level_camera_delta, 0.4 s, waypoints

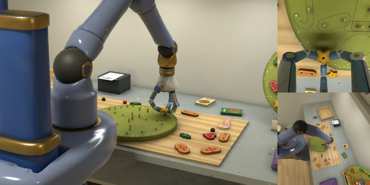R 115 607 1676, 0 100 0, -58 0 82, 32, tips 0 -25 132, 20 12 132, -21 12 132. Base. Camera 650, 0 30 95, 100 -2 0

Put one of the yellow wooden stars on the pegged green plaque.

R500507499500499500498t500500500i498500500m502499500 B500500500
